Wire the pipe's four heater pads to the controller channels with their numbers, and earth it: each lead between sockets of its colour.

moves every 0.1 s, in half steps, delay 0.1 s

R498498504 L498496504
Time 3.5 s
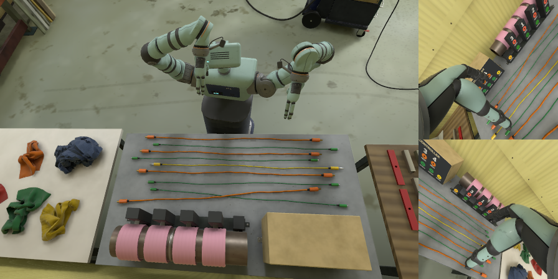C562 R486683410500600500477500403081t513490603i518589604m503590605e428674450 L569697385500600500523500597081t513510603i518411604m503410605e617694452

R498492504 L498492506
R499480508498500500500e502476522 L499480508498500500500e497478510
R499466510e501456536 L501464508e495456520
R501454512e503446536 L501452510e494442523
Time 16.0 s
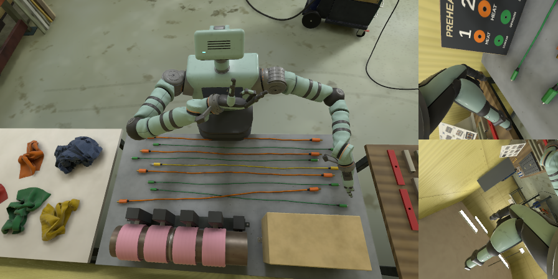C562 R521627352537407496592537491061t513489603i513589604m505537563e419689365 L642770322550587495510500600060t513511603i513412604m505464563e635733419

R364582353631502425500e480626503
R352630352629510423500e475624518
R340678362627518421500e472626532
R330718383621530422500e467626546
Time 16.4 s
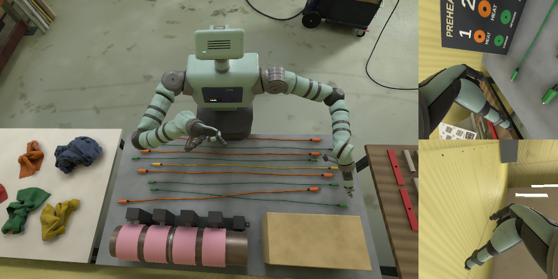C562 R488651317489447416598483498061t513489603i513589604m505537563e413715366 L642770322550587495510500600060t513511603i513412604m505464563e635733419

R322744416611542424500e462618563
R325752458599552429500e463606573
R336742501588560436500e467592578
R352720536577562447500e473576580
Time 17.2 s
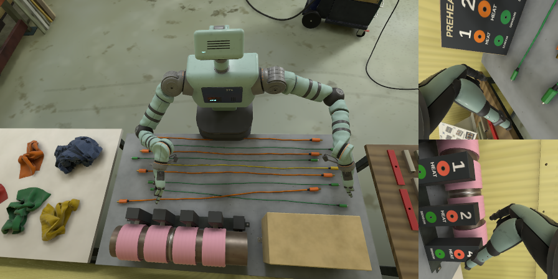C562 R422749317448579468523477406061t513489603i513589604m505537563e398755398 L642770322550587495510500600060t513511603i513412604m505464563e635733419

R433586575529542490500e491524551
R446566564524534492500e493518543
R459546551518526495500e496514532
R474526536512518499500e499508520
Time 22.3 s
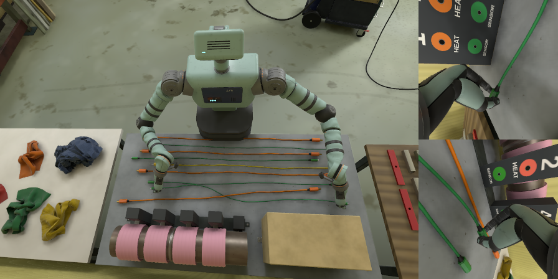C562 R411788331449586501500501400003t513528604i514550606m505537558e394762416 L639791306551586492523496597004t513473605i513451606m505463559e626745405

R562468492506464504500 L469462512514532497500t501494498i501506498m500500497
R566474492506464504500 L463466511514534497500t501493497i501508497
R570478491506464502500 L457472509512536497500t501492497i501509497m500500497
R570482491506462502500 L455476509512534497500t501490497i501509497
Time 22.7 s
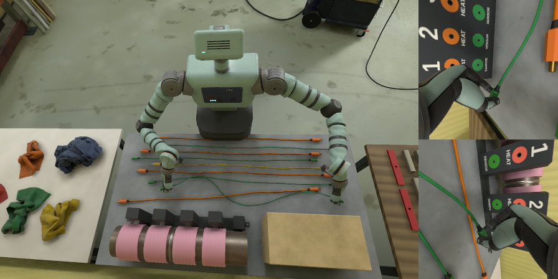C562 R425782329448585491526506404004t513528605i514550606m505537556e395761410 L632783309551585487546486588003t513473604i514451606m505463556e630737406

R570486491506462502500t501506498i500494498 L452480507512534497500t501489497i501510497m500500498
R569488489506464502500t501507498i500493498 L450482507510536497500i502510496m500499498
R567490487506464502500t501508497i501492497m500500499 L450486505508536497500i502511496
R567492487506464502500t501509497i501491497m500500498 L452490503508534499500
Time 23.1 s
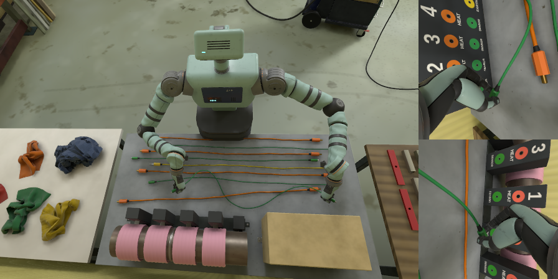C562 R441779326450584480552512416003t513528604i513550606m505537556e398759402 L621780310549585480567478571003t513472604i513451606m505463554e631733405

R569494487506462504500t502510497i502490497 L452492501508534499500t501491497i501509497m500500499
R569496487506462502500t502511497i502490497m500501498 L450492501508534497500t501492498i501508498
R567498485506464502500 L450496501506534498500t500495499i500504499m500500501
R567498485506464502500t501511497i501489496 L450498499506536498500
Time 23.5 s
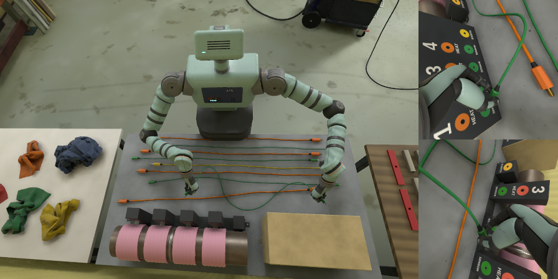C562 R457779322455584471574517435003t513528604i514550606m505538554e403757394 L610779309544585473583473549004t513473604i513451606m505462553e630733401

R567500483506462502500 L450500495506536498500i501505498m500501502
R567502481506462502500 L451504493504534498500m500501502
R565504480506464502500 L453506491502534498500
R563504478506464502500 L455506489502534498500
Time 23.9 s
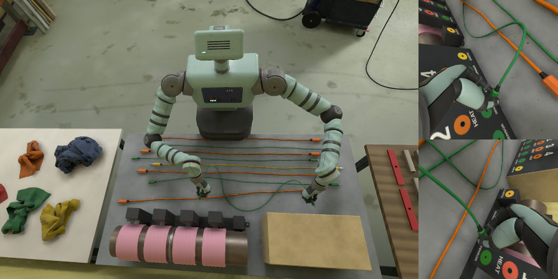C562 R473780317462585463588522459003t513528604i513549605m505538553e411754385 L599780307537586464592470524004t513473604i513450605m505463555e627735396

R561506476506464502500 L457508487502534498500
R554510474504466502500 L463512484502532496500
R544512475504470502500 L471512482502528496500
R532510474504476502500 L479512481500522496500
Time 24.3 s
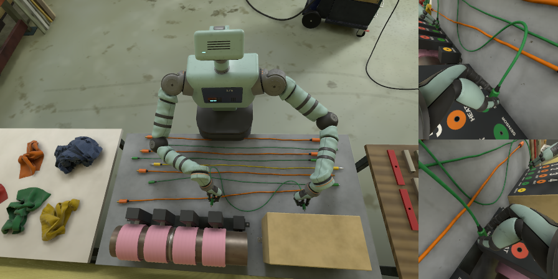C562 R486783311470586458595525485003t513528604i513549605m505538553e421751377 L591783303529586457595467500004t513473604i513450605m505463555e622738390

R520512473502484500500 L487510481500514498500
R512512477500492500500 L491508483500508500500
R505506488500496500500
L498496500
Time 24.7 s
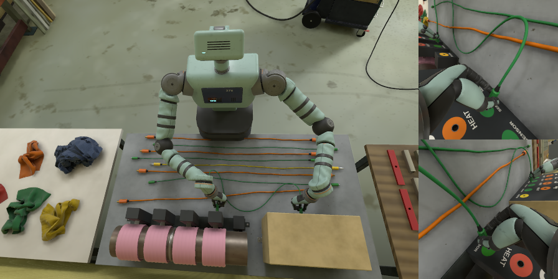C562 R491786305474587457596526495003t513528604i513549605m505538553e428749373 L588786299526586455594467490004t513473604i513450605m505463555e617740384

Rt502508498i501493498
Rt502505499i501496499m500499500 L498496502
Rm500499501
Rt501505498m500499502
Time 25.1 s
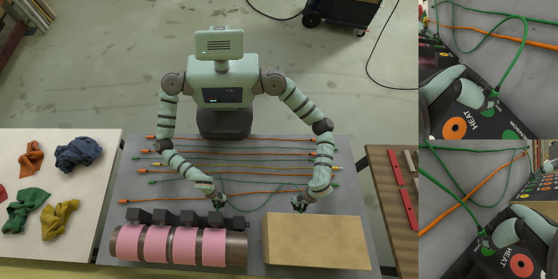C562 R491786305475587457596526496004t513527605i513550606m505538553e428749373 L588786299526585455594467490004t513473604i513450605m505463555e617740384

R498498498500502500500 L498496500500498498500
R498498496500504500500 L498496496498492498500
R498498494498504498500 L495496492498490500500
R498496494498504498500 L495496492498490500500
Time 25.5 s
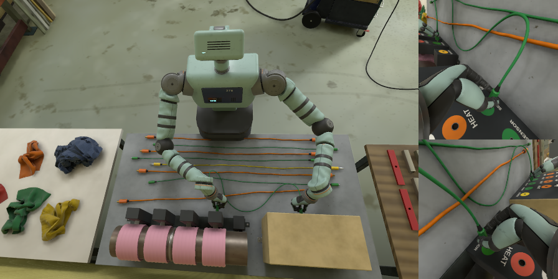C562 R491786304474587458596526494004t513527604i514550606m505537555e429748373 L588786298528585455594466494004t513473604i513450605m505463555e616740384

R498496494500504500500 L495496492498492500500
R500498494 L495496492
R502498494 L494496494
R504496496 L492496497t502494498m500500501
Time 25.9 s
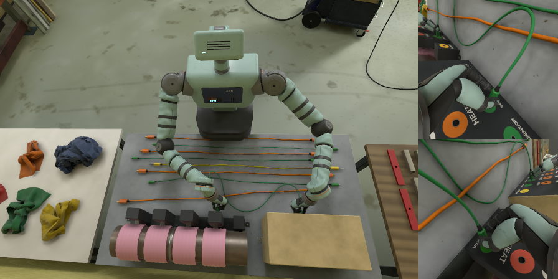C562 R491786302473587458596526492004t513527604i514550606m505537555e430748372 L587786296530585456594466498004t513473604i514450605m505463555e615740382

R502492498 L494492498
R496490498t499506499i500494498m500500501 L500488498
R490492499t499507498i500493497 L506490500t499495499i500505499
R486498499t500509498i501492497m500500499 L510498499
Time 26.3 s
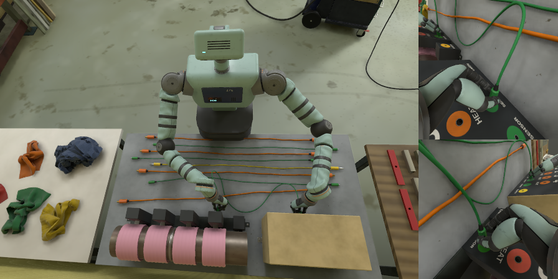C562 R491785301473587458596526492003t514527604i513550606m505537555e431747372 L587785295530585456594466498003t514472604i514450605m505463556e614740381

R490506499t500510497i501491497 L506506500t500494498i501507498m500500499
R498510498t501511497i502490497m500500498 L496510498t501492498i501508498m500499498
R504506498m500501498 L492504499t501491497i502509497
R504496496t500512496 L490494497t500490497i501510497m500499498
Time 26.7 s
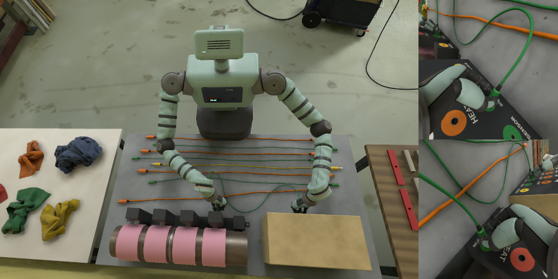C562 R490787301473587458596526492003t514528604i514549605m505537554e430748372 L588787295530585456594466498003t514472604i513450606m505463555e614740381

R502492494t499511497 L494490496t500489496i502511496
R495496492 L498494494
L502498494t498490497m500500499
R494500494
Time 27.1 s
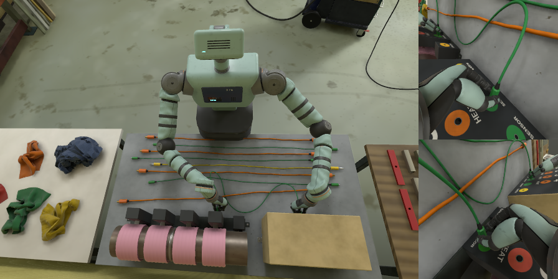C562 R491786301473587458596526492003t515528604i514549605m505538553e431747371 L587786294530585456594466499003t516472604i514450606m505462554e613740380

hold
hold
hold
R498498502
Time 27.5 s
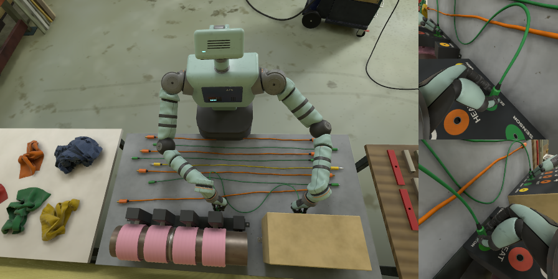C562 R491786301473587458596526492003t515528604i514550605m505538553e431747371 L588786294530585456594466498003t515472604i514450606m505462553e613740380

R499498510
R497500514
R499498516t499508498i501493498
R499498512t500505499i500496499m500499501
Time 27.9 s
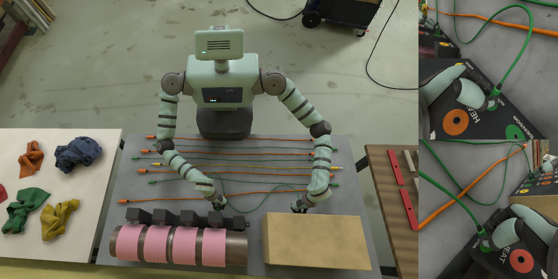C562 R490786302473587458596526492003t513528604i514550605m505538553e430748372 L588786294530585456594466498003t515472604i514451606m505462553e613740380

Rm500499502
R498498502502500500500
Ri500495498m500500502
hold
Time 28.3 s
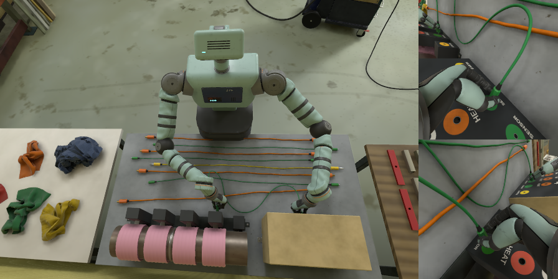C562 R491786304473587458596526492003t512528605i513550606m505537555e429748373 L588786294530585456594466498003t515472604i514451606m505462553e613740380

R498496500498502500500
R500496498494506500500 Lt497490497
R500496498492512501500
R498496498490514501500
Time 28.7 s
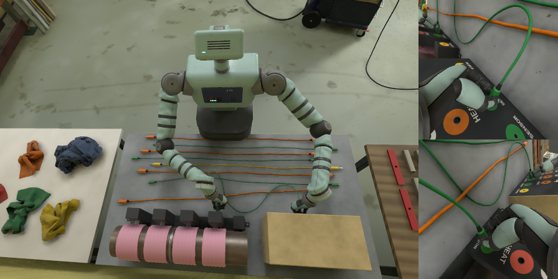C562 R491786303471586457596526488004t512528605i513550605m505537556e429749373 L588786294530585456594466498003t515472604i514451606m505462553e613740380

R498496498490514501500
R498496496
R500496494
R504496494
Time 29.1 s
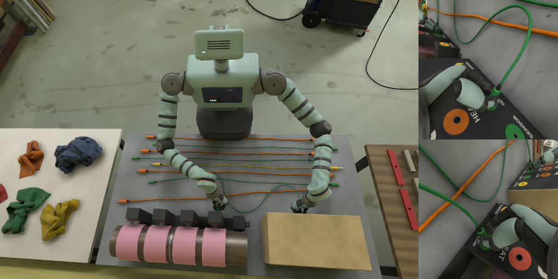C562 R491786302468583455594526479004t512528605i513550605m505537556e429750373 L588786294530585456594466498003t514472604i514451605m505462553e613740380

R506496496
R500492496t501506498
R492488497t500508498i501494499
R488494499t499509497i501493498m500500499
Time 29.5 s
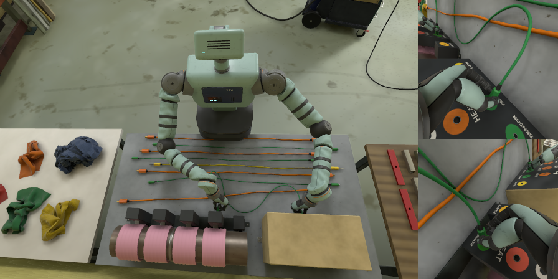C562 R491785301468583455594526480003t514528605i513550605m505537556e431749373 L588786294530585456594466499003t514472604i514451605m505462553e613740380

R486504499i501491498m500500498
R492510499t500510497i501490497
R500510496t501511496i502489496
R504500496m500501499
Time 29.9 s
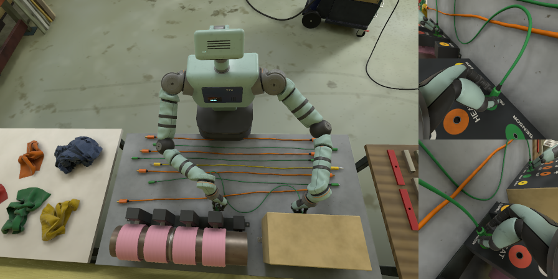C562 R490786301468583455595526480003t513528604i513550606m505537554e430749373 L588786294530585456594466499003t514472604i514451605m505462553e613740380

R504490494
R500492494i501490497
R493496492
hold
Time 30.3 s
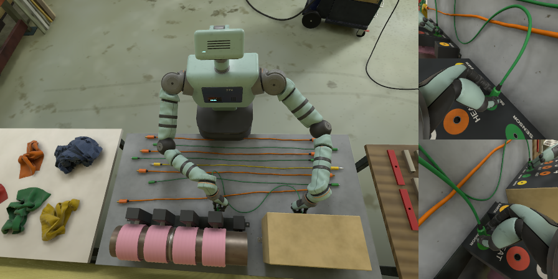C562 R491785300468583455594526480003t515529604i514550605m505538553e431749372 L588786294530585456594466499003t514472604i514451605m505462553e613740380

hold
R494500496
hold
hold
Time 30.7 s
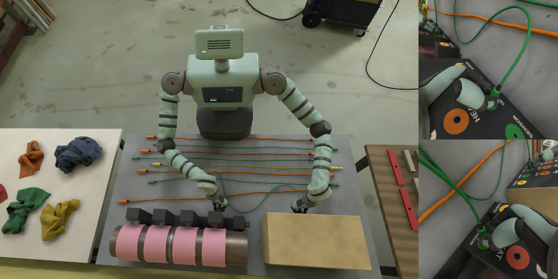C562 R491785300468583455595526480003t515529604i513551606m505538553e431749372 L588786294530585456594466499003t513472604i514451605m505462553e613740380

R498500498t498510497i502488496 L492498501
R502498498 L488496505
R498494498 L494492502
R492490499 L502490500
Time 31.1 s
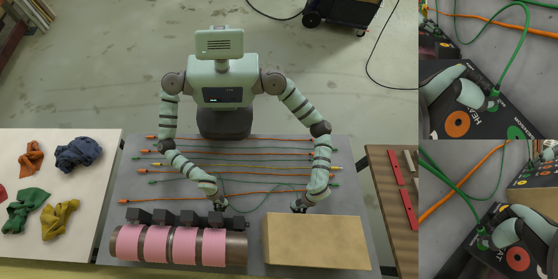C562 R491785300468583455594526480003t515528604i514550606m505538553e431749372 L587786294530585456594466499003t513472604i514451605m505462553e613740380

R488494499 L506494500
R486502499 L508500499
R492508497 L502506500
R500510496 L494508498t501489497
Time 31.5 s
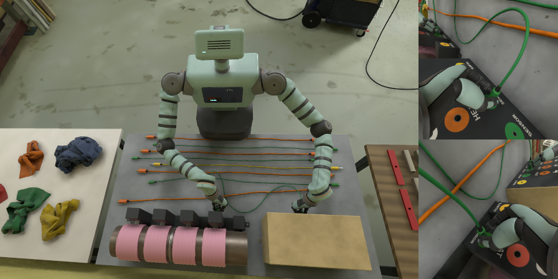C562 R490785300468583455595525480003t512528604i514550606m505538553e430749373 L588786294530585456594466499003t512472604i514451605m505462553e614740381

R502500494 L490502497
R502492494 L490492497
R499492492i501490497 L496492494
R493496490 L500496494
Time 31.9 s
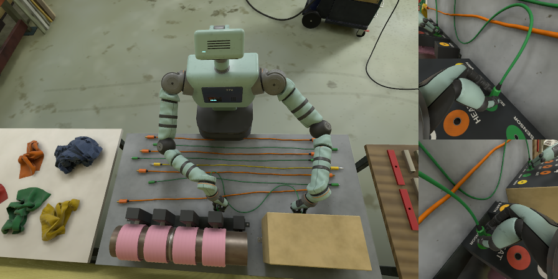C562 R491785300468583455594526480003t514528604i514549605m505538553e431749372 L587786294530585456594466499003t514472604i514451605m505462553e613740380

L500498494
R494500494
hold
hold
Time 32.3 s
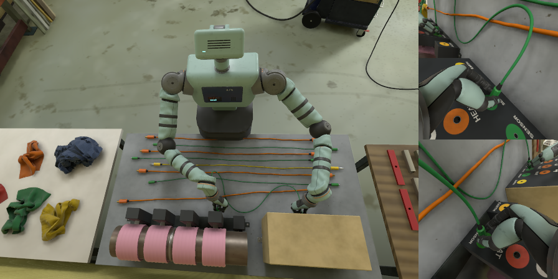C562 R491785299468583455595526480003t514528604i514550606m505538553e431748372 L588786294530585456594466498003t515472604i514451605m505462553e613740380

R500500498
R502500500
R498494500
R494490498
R490496499 Lt497489497
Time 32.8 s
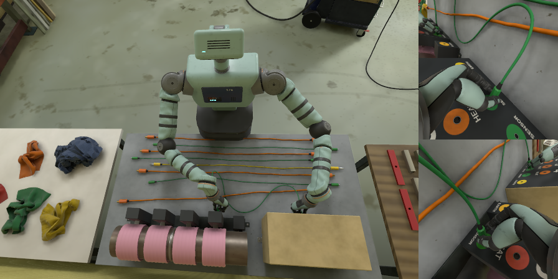C562 R491785300468583455594526480003t513528604i514550606m505538553e431748372 L587786293530585456594466498003t515472604i514451605m505462553e613740380

R486502499
R490508497
R498510496
R502502494
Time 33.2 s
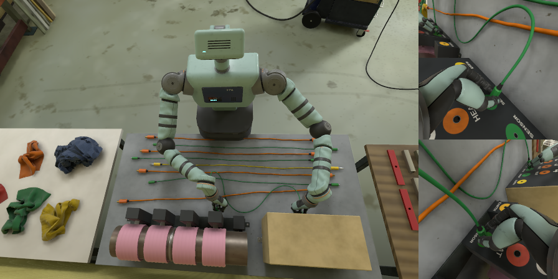C562 R490785300468583455595525480003t512528604i514550606m505538553e430748372 L588786294530585456594466498003t514472605i514451605m505462553e613740380

R503494492
R499494492
R493498490
hold
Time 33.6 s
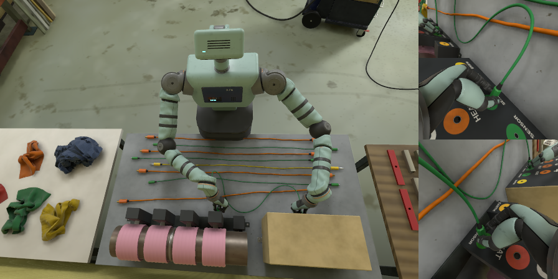C562 R491785299468583455594526480003t514528604i514550606m505538553e432748372 L588786293530585456594466498003t514472605i514451605m505462553e613740380

hold
hold
R491500491498494500500t500517493i502484493 L498494494t499483493i502516494
R489500487498488502500t501523490i503478489 L495494490500498498500t500476489i503522490
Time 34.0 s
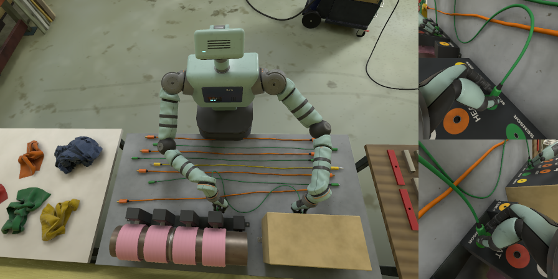C562 R491785298468583455595526480003t514528604i514550606m505538553e432748372 L588786293530585456594466498003t514472605i514451605m505462553e613740380

R493502486501490516500t501523490i503477489 L493496488499498484500
R497502484502496526500 L491498489498500474500i503524489
R493502484500500504500 L495498488500500494500
R487500487499502478500 L503496488499500522500
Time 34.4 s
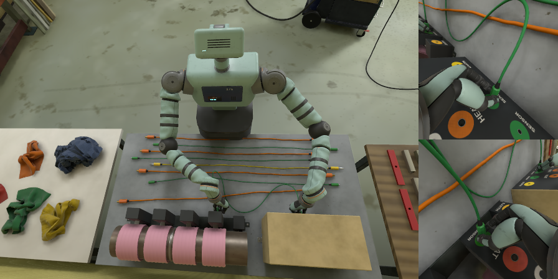C562 R491785298463580453593535486002t516529604i515550605m505538553e435745370 L587786293539581456590457499002t515470604i514450606m505462553e611739378

R485502487498500466500 L507496487500500536500
R485502487496500468500 L507496487502500532500
R489502487498502494500 L501498488500500506500
R495504486501500522500 L493500488497498478500
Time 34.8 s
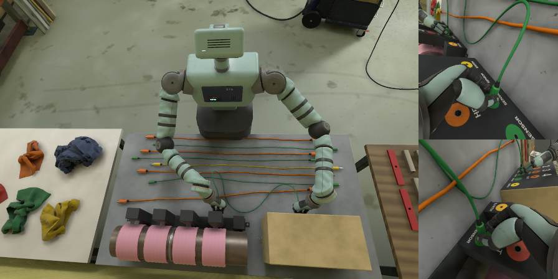C562 R490785298480586452598515485002t516530604i515550606m505538553e429749373 L588786293521588457597476498001t515469603i513449606m505462553e612740379

R499504486502500536500 L491502489496498464500
R499502486500502534500 L491500489498500466500
R495500486498502506500 L495496488500500494500t498479491i505525488
R489500489499500480500 L501496490499500520500
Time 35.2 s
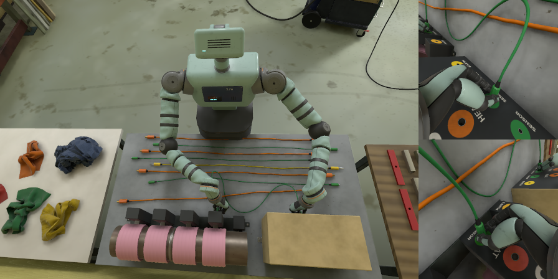C562 R491785297462580453593535486002t517529604i515550606m505538553e435745369 L587786292539581456590456499001t516470604i513450606m505462553e611739377

R490500495499500482500 L502496496499500518500
R492502499 L500498500
R494502498 L500498500500500502500
hold
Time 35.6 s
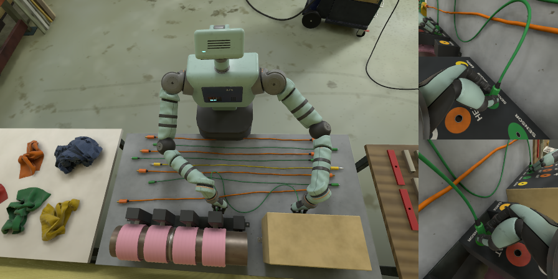C562 R490786297471583453596526486002t516530604i515550606m505538553e431747371 L587786293530585456594466499002t514470604i513450606m505462553e612739379

Rt500521491
L498496498
R494500496500500498500t501524489i504474486 Lt499476489i505527486
R493498490500498498500t501525488i504472485 L499496492498504500500t499474488i506529485
R493498486500496502500t501526488 L499496488498510498500i506529484
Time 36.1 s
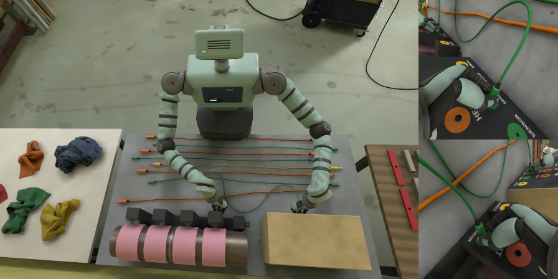C562 R490786297471583453596525486002t516530604i514550606m505538553e431747372 L587786293530585456594466499002t514470604i513450606m505462553e612739379

R495500486501498518500 L495496488499508484500t499474487
R497500486500500526500 L493498488498502474500
R493500486498502506500 L497498488500500494500
R487500489499502478500 L501494490501500522500
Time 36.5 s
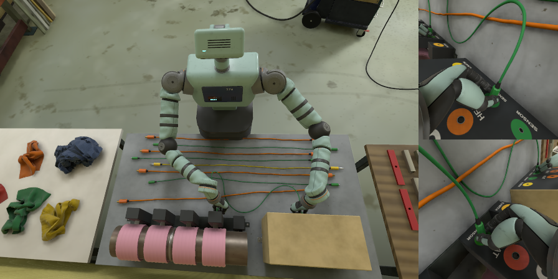C562 R491786297464580453593535488002t518529604i514549605m505538553e435745369 L588786292536581454590457495001t514470604i514451606m505462553e611739377

R485500489498500464500 L503494490500500536500
R485500487498500468500 L505494490500500532500
R489500489498500494500 L499496490500500506500
R495502488499502522500 L493498490499500478500
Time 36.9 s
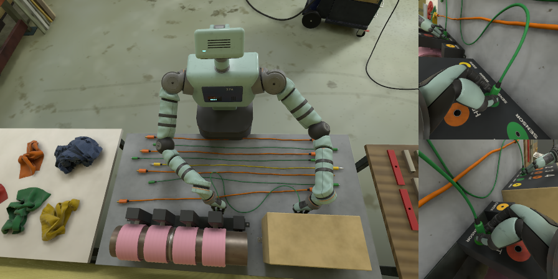C562 R490785296481586452598515488002t518529604i514549605m505538553e429748373 L588786292519587455597476494001t514469603i514450606m505462553e611740378

R499502486502502536500 L489498491496498464500
R499502484502502534500t497527487 L489498489496498468500
R493500484499500508500 L495496488500500494500
R487500487497500480500 L499494490501500518500
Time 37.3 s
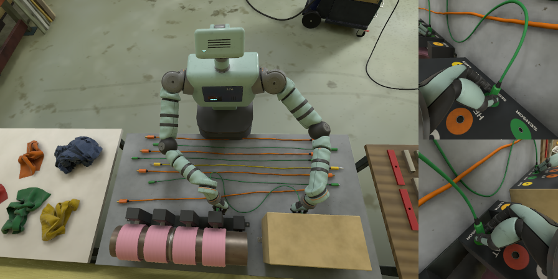C562 R491786296464581453593535488002t519528604i514548605m505538553e435744369 L588786292536581454590457495001t514470603i514450606m505462553e611738377

R485500493499502480500 L500494494499500518500
R490502497 L498496500499500508500
R492502497
Rt499527487
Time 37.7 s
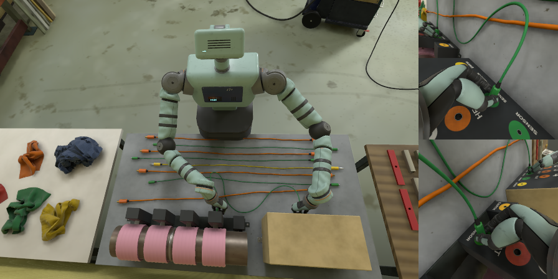C562 R491786296472583453596525488002t518528604i514548605m505538553e431747371 L588786292528585455594466495001t513470603i514450606m505462553e612739378

hold
hold
R489500491500496500500 Lt499487495i502516494
R489500487500490504500 L496496496t501500500i500501500
R491500487499494516500 Lt500501500i500499500
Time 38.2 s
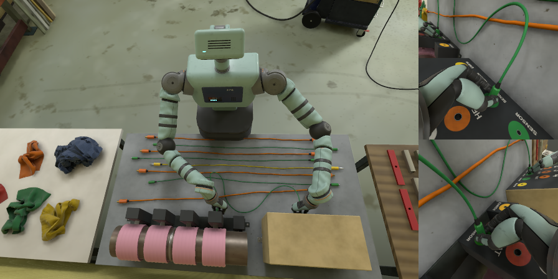C562 R490786296473584452596525489002t518529604i514548605m505538553e431747371 L588786292528585455594466495001t513470603i513450606m505462553e612739378

R495500486500498526500 Lt500501500i500498500
R491500487500500506500 Lt499501500
R485500487499502478500 L498498496t499502500i500498500
R481500487496502466500 Lt499509500i500492499m500501503
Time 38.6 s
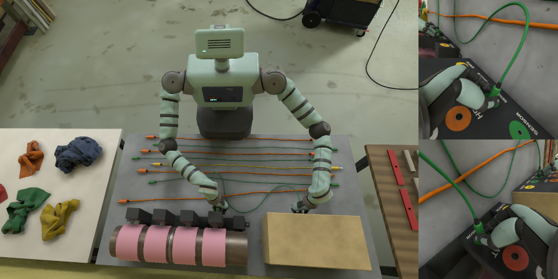C562 R491786296468581452594533493002t520528604i514548605m505538553e434744369 L588786292528585455594466495005t514472604i513447606m505462553e611739378

R481500487496502468500 Lt500512500i500490499m500502504
R487500487498502494500 Lt500509500i500492499m500501507
R495502486500502524500 Lt500505501m500501506
R499502486500502536500 Lm500499505
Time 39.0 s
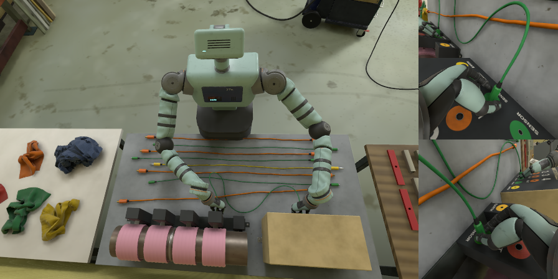C562 R490786296482585451598516492002t519529604i515549605m505538553e429748372 L588786292528584454594466495018t513482604i513439605m505464557e611739378

R497500486500502534500
R491500487501500508500
R487500487499500480500 Lm500500501
R485500493497502480500
